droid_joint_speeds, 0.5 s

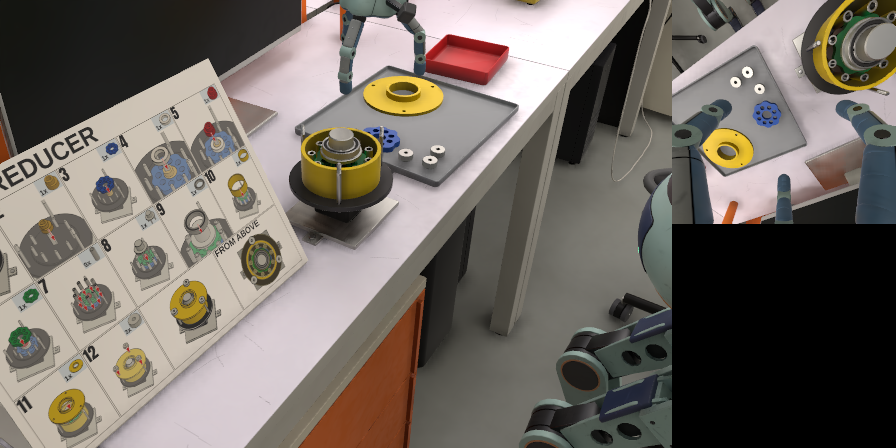R joints -4 25 99 -1 47 -25, 490 37 176, 0 -1 -100, 87 50 0, 128, tips 0 -72 147, 62 36 147, -62 36 146. Torso joints 253. Base. Camera -3 918 657, 42 -67 -61, -85 -53 0

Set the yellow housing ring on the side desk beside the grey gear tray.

[-0.47, -0.01, 0.04, -0.10, -0.01, 0.53, 0.10, 0.000, 0.000, 0.000, 0.000, 0.000, 0.000, 0.000, 0.000, 0.000, 0.000, 0.000, 0.000, 0.000]
